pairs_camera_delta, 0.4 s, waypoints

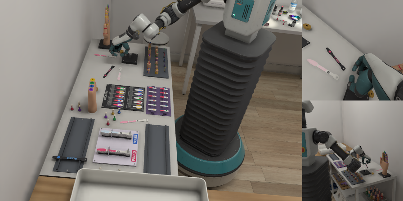R -172 -235 1535, -9 78 62, -100 -7 -6, 4, tips 18 33 106, 18 61 108, 6 44 74, -10 40 66, -22 39 59. Base. Camera 854, 11 -77 -63

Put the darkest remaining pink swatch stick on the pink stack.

position x=-37 y=-47 z=+62 rotation rx=-3.3 ry=+23.1 rz=+17.6 grip=-1 thumb thumb_x=+0 thumb_y=+0 thumb_z=+0 index index_x=+0 index_y=+0 index_z=+0 middle middle_x=+0 middle_y=+0 middle_z=+0 ring ring_x=+0 ring_y=+0 ring_z=+0 little little_x=+1 little_y=+0 little_z=+0 | base forward=+0 left=+0 turn_left=+0.0
